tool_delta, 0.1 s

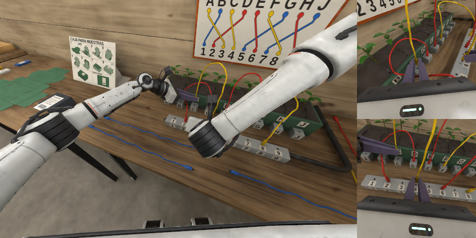R 131 381 319, 28 65 71, 93 0 -37, 11. L 79 378 483, 82 50 27, 31 0 -95, 11. Base. Camera 464, 0 74 67, 100 0 0

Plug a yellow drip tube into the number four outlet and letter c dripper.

R496501504500500500489 L493499503500500500489 B500500500
